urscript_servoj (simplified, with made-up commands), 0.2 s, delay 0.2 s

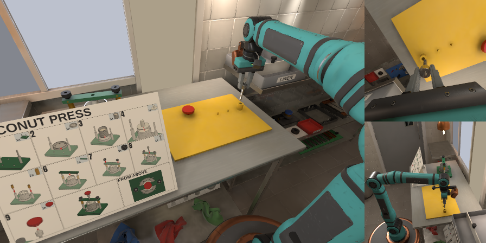R joints 15 -7 100 0 86 -3, 567 -132 135, 0 0 -100, 20 98 0, 25. Base. Camera 4 398 533, 70 -30 -64, -39 -92 1
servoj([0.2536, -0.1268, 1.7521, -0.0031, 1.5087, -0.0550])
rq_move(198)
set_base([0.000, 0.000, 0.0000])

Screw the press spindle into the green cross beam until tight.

servoj([0.1126, -0.1128, 1.6052, 0.0033, 1.6433, -0.3504])
rq_move(218)
set_base([0.000, 0.000, -0.0003])
